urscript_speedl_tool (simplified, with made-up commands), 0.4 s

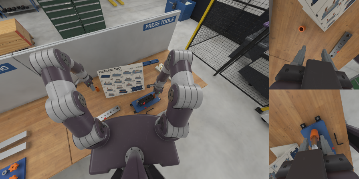R 200 758 400, 0 100 0, 23 0 -97, 43. L -371 659 406, 0 100 -1, 73 -1 -68, 56. Base. Camera 866, 0 86 50, 100 0 0

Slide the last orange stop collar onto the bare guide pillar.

right: speedl(in_tool([0.014, 0.013, -0.158, 0.00, 0.00, 0.05]), a=5)
right: rq_move(139)
left: speedl(in_tool([0.054, -0.162, 0.199, 0.01, 0.01, 1.09]), a=5)
left: rq_move(103)
set_base([0.000, 0.000, 0.000])
